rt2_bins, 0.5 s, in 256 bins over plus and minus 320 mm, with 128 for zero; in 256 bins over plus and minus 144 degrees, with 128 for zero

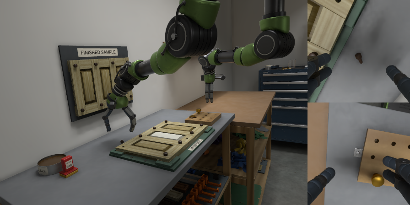R 390 -442 92, 0 1 -100, -26 97 1, 73, tips 0 -46 145, 12 45 147, -12 45 147. L 603 73 61, 2 1 -100, 91 40 2, 85, tips 0 52 145, 12 -51 147, -12 -50 146. Base. Camera 3 678 320, 56 -81 -19, -83 -55 -9

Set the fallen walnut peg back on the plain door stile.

0 128 128 128 128 128 128 106 128 128 128 128 128 128 128 128 128 128 128 124 128 128 128 171 128 121 128 128 135 128 128 135 128 128 128 128
